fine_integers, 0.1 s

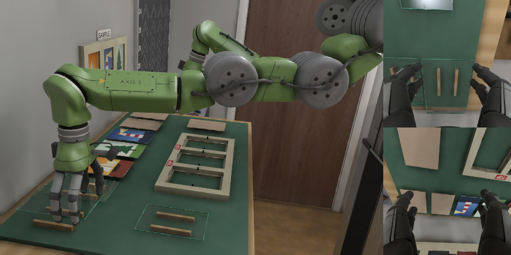R 551 -280 148, 27 5 -96, -17 99 0, 126, tips 18 -74 147, 18 74 147, -18 74 147, -18 -74 147. L 656 340 68, -4 0 -100, 0 100 0, 96, tips 18 57 147, 18 -56 147, -18 -56 147, -18 56 147. Base. Camera 352 924 489, 12 -93 -35, -99 -15 7
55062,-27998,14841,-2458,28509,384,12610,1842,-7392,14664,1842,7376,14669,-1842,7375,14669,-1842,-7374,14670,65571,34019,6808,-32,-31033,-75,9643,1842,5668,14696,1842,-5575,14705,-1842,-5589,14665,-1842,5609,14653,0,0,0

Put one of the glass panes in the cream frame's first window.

55044,-28015,14853,-2457,28509,390,12610,1842,-7381,14668,1842,7362,14674,-1842,7362,14674,-1842,-7362,14674,64700,33182,7704,-27,-31030,-64,8170,1843,5389,14712,1842,-4896,14762,-1842,-4905,14728,-1842,4850,14732,11,-6,-1
